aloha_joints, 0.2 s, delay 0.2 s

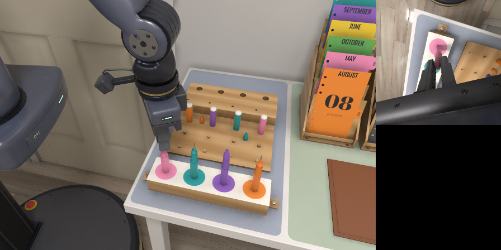R joints 7 37 103 0 40 150, 443 -46 123, 0 0 -100, -39 92 0, 12. Torso joints 545. Base. Camera 535 -436 537, -8 72 -69, 100 10 -2
[0.122, 0.642, 1.806, 0.004, 0.698, 2.614, 0.11, 0.545, 0.000, 0.000, 0.000]

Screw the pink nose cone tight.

[0.119, 0.645, 1.804, -0.005, 0.697, 1.774, 0.24, 0.545, 0.000, 0.000, 0.000]
